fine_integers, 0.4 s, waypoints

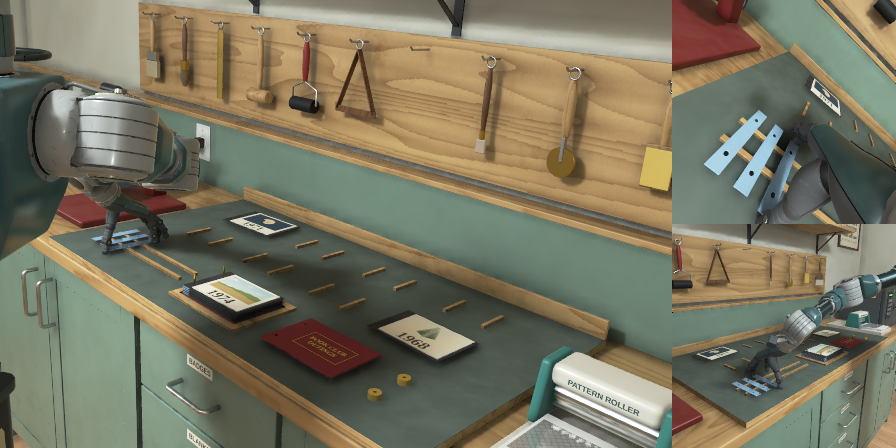R 674 67 31, 2 -1 -100, 83 -56 3, 96, tips 17 -11 123, 24 127 113, 4 115 125, -15 127 113, -28 76 109. Base. Camera -817 -535 612, 95 8 -31, 11 -99 6
67426,6726,3148,27499,14680,228,9600,1685,-1123,12285,2374,12699,11294,386,11456,12497,-1454,12707,11251,-2763,7643,10912,0,0,0

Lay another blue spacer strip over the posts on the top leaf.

67364,6723,2983,27502,14684,232,9600,1427,-636,12389,2371,12724,11321,388,10850,12598,-1452,12721,11243,-2772,7636,10915,6,14,0
